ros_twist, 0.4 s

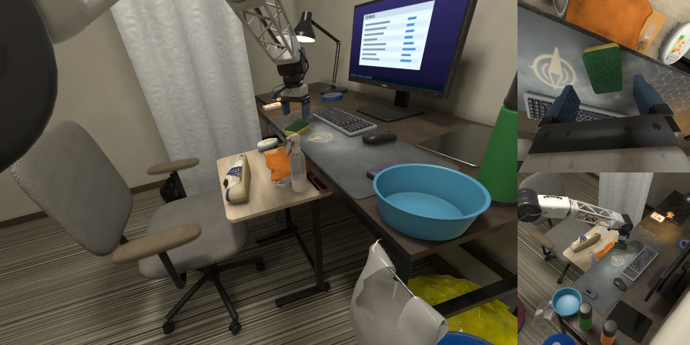R 638 942 220, 0 0 -100, -52 85 0, 86. Camera 318 62 501, 12 86 -49, 96 -23 -16

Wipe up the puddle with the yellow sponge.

twist: {linear: {x: 0.001, y: 0.006, z: -0.010}, angular: {x: 0.00, y: 0.00, z: 0.00}}
gripper: {position: 0.086}
